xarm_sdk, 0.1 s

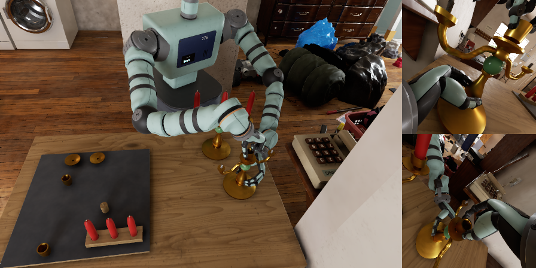R 583 -141 188, -1 0 -100, 47 88 0, 10, tips 2 23 105, 22 54 105, 5 38 58. L 585 -138 51, -14 -95 -26, -99 15 1, 32, tips 13 -15 105, 18 -59 105, 4 -60 105. Base. Camera 884 -623 790, -53 47 -71, 61 79 7
right.set_servo_cartesian([583.2, -141.4, 187.7, -179.9, -0.7, 152.2])
right.set_gripper_position(109)
right.move_thumb(2.2, 22.7, 104.8)
right.move_index(21.8, 53.5, 105.3)
right.move_middle(5.3, 37.6, 58.3)
left.set_servo_cartesian([584.8, -137.9, 50.7, 178.9, -74.8, -97.4])
left.set_gripper_position(335)
left.move_thumb(13.1, -14.9, 104.7)
left.move_index(17.8, -58.9, 105.1)
left.move_middle(3.9, -59.7, 105.3)
base.move(0.0, 0.0, 0.0)

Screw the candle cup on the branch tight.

right.set_servo_cartesian([583.1, -141.8, 187.8, -179.9, -0.7, 152.2])
right.set_gripper_position(0)
right.move_thumb(13.8, 29.2, 102.8)
right.move_index(14.7, 47.0, 102.8)
right.move_middle(5.3, 37.6, 57.5)
left.set_servo_cartesian([584.9, -137.7, 50.8, 178.8, -74.7, -97.3])
left.set_gripper_position(176)
left.move_thumb(15.4, -36.0, 99.7)
left.move_index(17.1, -46.5, 102.2)
left.move_middle(4.2, -51.8, 102.6)
